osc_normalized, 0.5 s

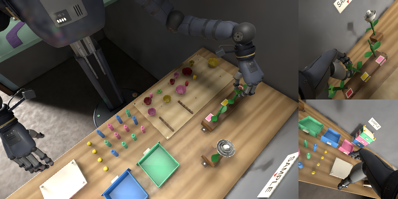R 430 -310 214, 0 0 -100, 100 0 0, 96, tips 15 -12 123, 21 106 124, 4 106 125, -13 107 122, -28 104 102. L 628 435 163, 2 -3 -100, -99 16 -3, 16, tips 15 -33 124, 24 -66 125, 6 -62 126, -10 -43 57, -22 -42 52. Base. Camera 772 -32 742, -48 21 -85, 54 84 -10

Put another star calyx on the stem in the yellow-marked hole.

[0.000, 0.000, 0.000, 0.000, 0.000, 0.000, -1.00, 0.000, 0.000, 0.000, 0.000, 0.000, 0.000, 0.000, 0.000, 0.000, 0.000, 0.000, 0.000, 0.000, 0.000, 0.000, 0.004, 0.000, -0.030, 0.000, 0.000, 0.000, 0.98, 0.000, 0.008, 0.004, 0.000, 0.000, 0.000, 0.000, 0.000, 0.000, 0.000, 0.000, 0.000, 0.000, 0.000, 0.000, 0.000, 0.000, 0.000]
